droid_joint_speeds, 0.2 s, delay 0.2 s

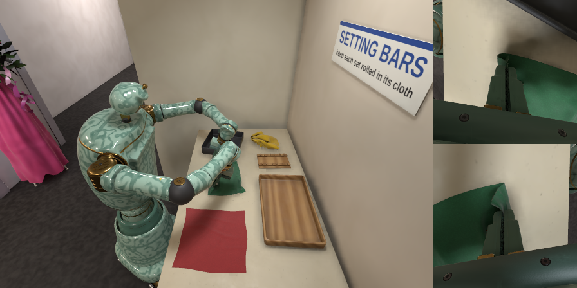R joints 103 20 -93 81 153 -121 15, 486 -83 44, -40 1 -92, -92 2 40, 2. L joints 104 25 -95 85 -109 120 109, 480 114 39, -41 -1 -91, 91 -1 -41, 2. Torso joints 226. Base. Camera 577 -815 786, -7 82 -57, 100 5 -5

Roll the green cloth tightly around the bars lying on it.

[-0.01, -0.14, -0.07, -0.36, 0.21, -0.19, -0.09, 0.97, 0.01, -0.13, -0.10, -0.32, 0.07, 0.13, -0.27, 0.97, 0.000, 0.000, 0.000, 0.00]
